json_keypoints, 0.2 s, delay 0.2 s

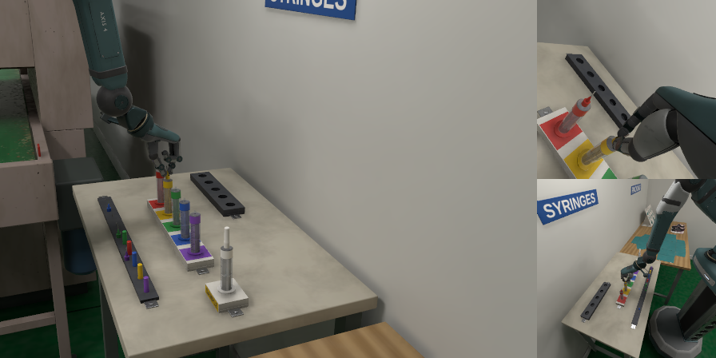R 549 -10 138, 9 0 -100, 99 -6 9, 0, tips 15 39 124, 16 55 125, 6 44 69. Base. Camera -145 -1120 597, 64 69 -34, 74 -67 3
{"arm": {"points": [537.9, -9.7, 257.5, 538.7, -9.3, 137.1, 558.6, -10.4, 138.9], "thumb": [15.0, 38.8, 123.9], "index": [16.2, 55.4, 125.0], "middle": [6.3, 44.0, 69.4]}, "base": [0.0, 0.0, 0.000]}

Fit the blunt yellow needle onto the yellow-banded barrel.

{"arm": {"points": [537.3, -10.2, 247.5, 538.0, -9.8, 127.1, 557.9, -10.9, 128.9], "thumb": [15.2, 41.7, 123.0], "index": [16.3, 52.7, 124.1], "middle": [6.3, 43.9, 69.2]}}
